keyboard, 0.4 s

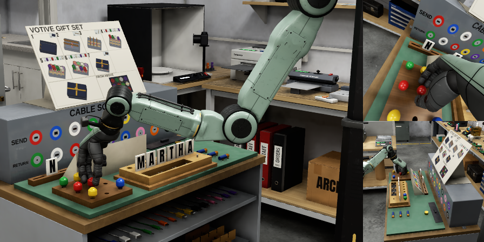R -257 563 1605, -2 98 -19, -56 15 82, 32, tips 19 31 149, 31 81 150, 8 81 150, -13 49 80. Base. Camera 627, 0 24 97, 100 -1 0

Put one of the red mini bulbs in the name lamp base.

> x11 thumb 0 6 0 index 0 -6 0 middle 0 -5 0
